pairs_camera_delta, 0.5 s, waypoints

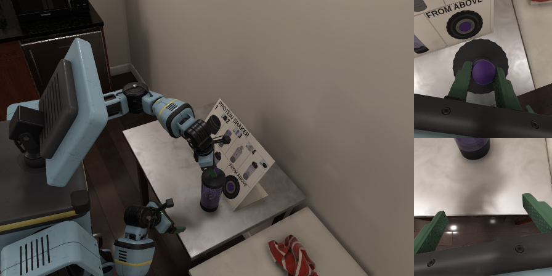R -130 306 1218, 45 24 86, 64 58 -50, 110. L 25 123 1211, 27 67 69, -2 72 -70, 32. Base. Camera 1191, 8 -69 -72

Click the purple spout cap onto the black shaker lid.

R: position x=+0 y=+0 z=+0 rotation rx=+0.3 ry=+0.3 rz=+0.0 | L: position x=+0 y=+17 z=+17 rotation rx=+0.1 ry=-0.4 rz=-0.3 grip=-31 | base forward=+0 left=+0 turn_left=+0.0
